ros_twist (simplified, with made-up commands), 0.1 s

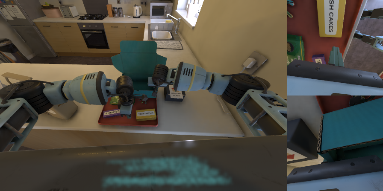R 572 -114 64, 49 -5 -87, 10 99 0, 9. L 365 60 47, -9 2 -100, -99 11 9, 0. Base. Head -3 49. Camera 97 -4 524, 66 -4 -75, -6 -100 0

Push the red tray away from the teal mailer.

right_twist: {linear: {x: 0.000, y: 0.000, z: 0.000}, angular: {x: 0.00, y: 0.00, z: 0.00}}
right_gripper: {position: 0.008}
left_twist: {linear: {x: -0.038, y: 0.000, z: -0.076}, angular: {x: 0.00, y: 0.00, z: 0.00}}
left_gripper: {position: 0.003}
cmd_vel: {linear: {x: 0.000, y: 0.000}, angular: {z: 0.00}}
head: {pan: 0.00, tilt: 0.00}
